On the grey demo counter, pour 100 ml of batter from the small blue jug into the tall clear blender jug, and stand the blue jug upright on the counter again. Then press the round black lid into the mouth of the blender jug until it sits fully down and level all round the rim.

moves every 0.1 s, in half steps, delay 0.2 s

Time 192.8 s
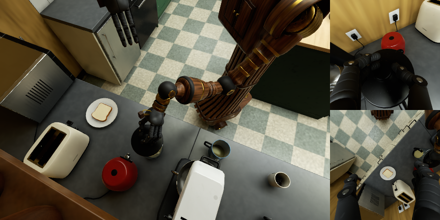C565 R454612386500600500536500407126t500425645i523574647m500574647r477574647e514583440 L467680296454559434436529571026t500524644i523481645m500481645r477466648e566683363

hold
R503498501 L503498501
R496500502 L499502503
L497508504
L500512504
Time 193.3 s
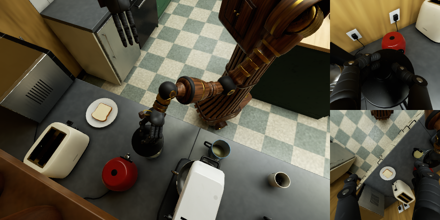C565 R455612385500600500536500407126t500425645i523574647m500574647r477574647e514583440 L468680295454559434436529571026t500524644i523481645m500481645r477466648e566683362

L504514503
L504514500
L504516498
L502516499
L503516501
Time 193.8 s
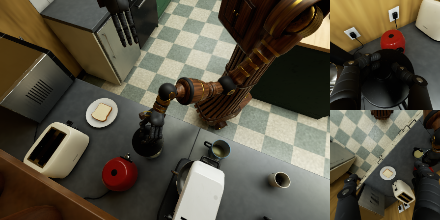C565 R454613386500600500536500407126t500425645i523574647m500574647r477574647e514583440 L467684296454559434436529571026t500524644i523481645m500481645r477466648e567684363

L501516502
L501516502
L500522500
L502526499502500499500
L502528499
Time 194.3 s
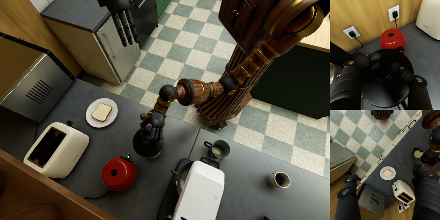C565 R455612386500600500536500407126t500425645i523574647m500574647r477574647e514583440 L467687296453558433435529570025t500524644i523481645m500481646r477465648e569685364

hold
hold
hold
L501520497
L501512497t500493498r500513498
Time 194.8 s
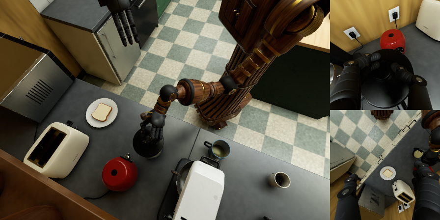C565 R455612386500600500536500407126t500425645i523574647m500574647r477574647e514583440 L467687296453557433435529570025t500523644i523481645m500480646r477465648e569685364

L502504499t500498500m500501500r500504500
L502498499t500501500i500499500m500499500r500499500
L500496500t500502500i500497500m500497500r500498500
L500494500t500500499i500499500m500499500r500501500
Lt500501500i500498500m500498500r500499500
